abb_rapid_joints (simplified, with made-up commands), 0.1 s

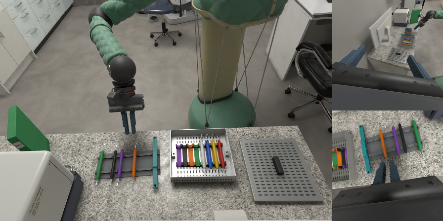R joints -44 55 41 125 50 -65 -154, 504 -688 79, 55 -15 -82, -26 -97 0, 12. L joints 53 26 -23 102 96 -79 131, 809 67 445, 10 -92 -37, -95 2 -31, 110. Torso joints 696. Base. Camera 955 -644 643, -65 13 -75, 28 96 -8
T_ROB_R: MoveAbsJ [-44.1,54.8,40.8,124.5,50.0,-64.8,-153.5], v10, fine, tool0;
T_ROB_R: g_MoveTo 11.9;
T_ROB_L: MoveAbsJ [53.5,26.1,-23.2,101.7,95.7,-79.1,131.3], v10, fine, tool0;
T_ROB_L: g_MoveTo 110.0;
Set_torso [696.1];
Set_base [0.0,0.0,0.0];

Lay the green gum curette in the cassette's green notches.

T_ROB_R: MoveAbsJ [-46.6,53.1,45.6,120.2,54.4,-62.8,-161.0], v300, fine, tool0;
T_ROB_L: MoveAbsJ [53.4,26.1,-23.3,101.7,95.7,-79.1,131.2], v10, fine, tool0;
Set_base [-0.1,0.0,0.0];
